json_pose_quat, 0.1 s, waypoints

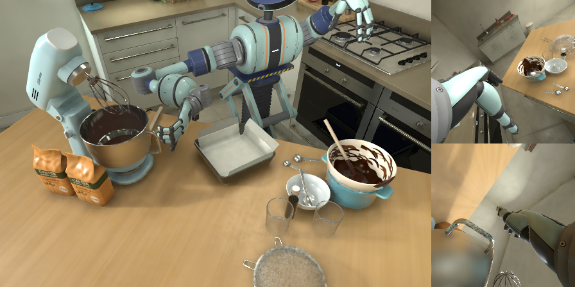R 395 -652 204, -13 -99 1, 99 -13 1, 0, tips 64 95 80, 23 80 105, 4 84 111, -14 79 106. L 469 -6 396, 0 0 -100, -100 -9 0, 96, tips 15 12 123, 21 -106 124, 4 -106 125, -13 -107 122. Camera 1122 -806 780, -67 33 -66, 47 88 -3
{"right": {"position": [0.395, -0.652, 0.204], "rotation": [0.469, 0.533, 0.461, -0.532], "gripper": 0.000, "thumb": [0.064, 0.095, 0.080], "index": [0.023, 0.080, 0.105], "middle": [0.004, 0.084, 0.111], "ring": [-0.014, 0.079, 0.106]}, "left": {"position": [0.469, -0.006, 0.396], "rotation": [0.001, -0.737, 0.676, 0.001], "gripper": 0.096, "thumb": [0.015, 0.012, 0.123], "index": [0.021, -0.106, 0.124], "middle": [0.004, -0.106, 0.125], "ring": [-0.013, -0.107, 0.122]}}

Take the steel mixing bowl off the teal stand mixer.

{"right": {"position": [0.390, -0.659, 0.188], "rotation": [0.467, 0.535, 0.463, -0.530], "middle": [0.004, 0.085, 0.111]}}
